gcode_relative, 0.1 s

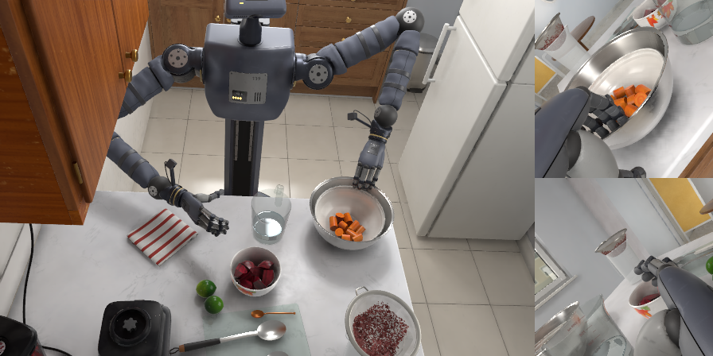R 510 -51 129, -10 99 -14, 96 13 24, 96, tips 15 -33 110, 21 127 110, 4 127 112, -13 127 108, -29 120 89. L 355 375 108, 16 -7 -98, -91 37 -18, 50, tips 15 -14 124, 21 -80 125, 5 -80 125, -12 -79 122, -28 -82 109. Camera 1410 -29 1235, -68 7 -73, 2 100 8

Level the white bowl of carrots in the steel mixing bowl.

T2 G91 G1 X-0.2 Y0.0 Z-3.4 A0.0 B0.0 C0.0 S49.9
